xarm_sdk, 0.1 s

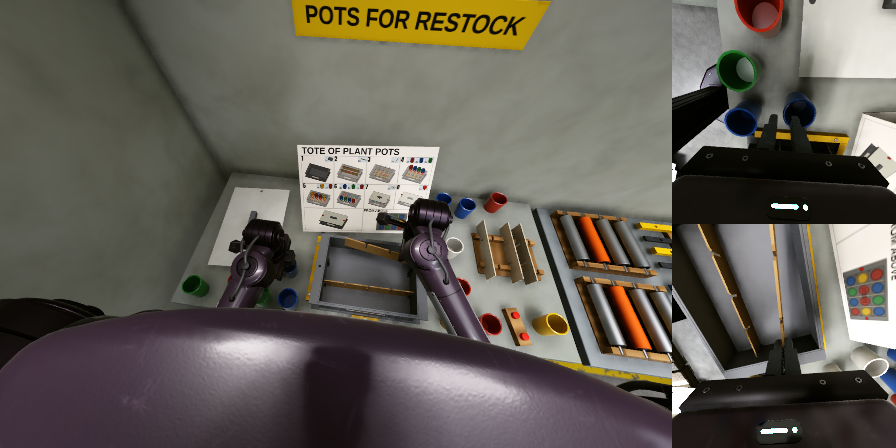R 401 -146 134, 0 0 -100, 98 -18 0, 2. L 330 190 98, 0 0 -100, 100 -1 0, 18. Base. Camera 120 9 752, 50 7 -86, 13 -99 0
right.set_servo_cartesian([400.8, -145.9, 134.0, 179.9, 0.2, 79.4])
right.set_gripper_position(13)
left.set_servo_cartesian([330.4, 189.8, 97.7, 179.8, 0.1, 89.7])
left.set_gripper_position(141)
base.move(0.0, 0.0, 0.0)

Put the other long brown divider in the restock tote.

right.set_servo_cartesian([395.0, -110.2, 134.4, 180.1, -0.2, 87.4])
right.set_gripper_position(0)
left.set_servo_cartesian([330.4, 190.1, 97.7, 179.8, 0.1, 89.7])
